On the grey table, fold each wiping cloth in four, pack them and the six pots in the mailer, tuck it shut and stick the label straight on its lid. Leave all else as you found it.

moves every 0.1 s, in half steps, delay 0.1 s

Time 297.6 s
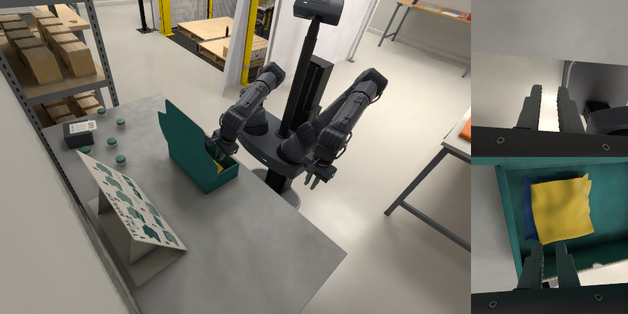C543 R499683443482597519435474571014e547613500 L587676405500600501433499574018e632596466

R492484535490500496540e507470534 L515498492
R483470562481500491540e499442569 L529498483
R479466578477498490540 L534498479498500500500
R476470579475498490537 L535498475
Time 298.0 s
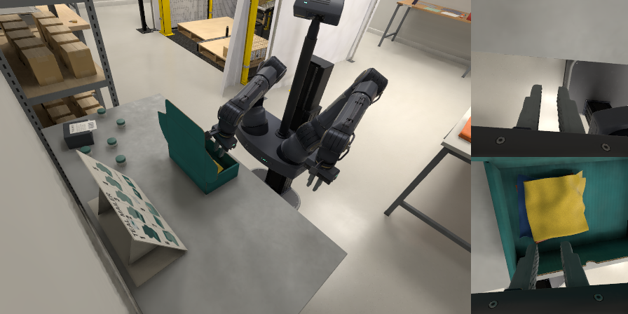C543 R497680450485598513434481573033e548607506 L590676403500600501433499574018e632595466

R473478577477498490500 L535498473
R469486576479500492500 L537498474
R467492578481500503500 L535498475
R463496577484500511500 L534498477
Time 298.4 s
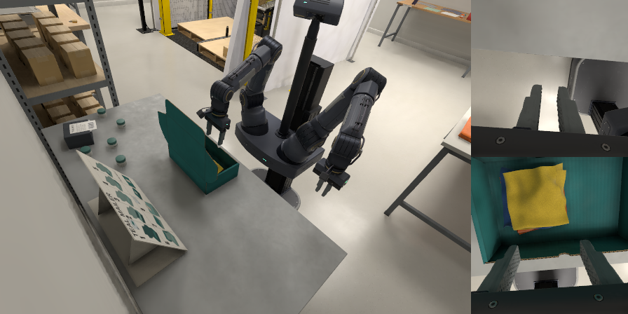C543 R491675466492600496433498574070e542595527 L597676398500600500433500574018e630595465

R458498578485500516500e498478587 L536498478
R454498578485500518500e498484587 L537498476
R453498575485500518500 L535498475
R453500571485500518500 L532498477
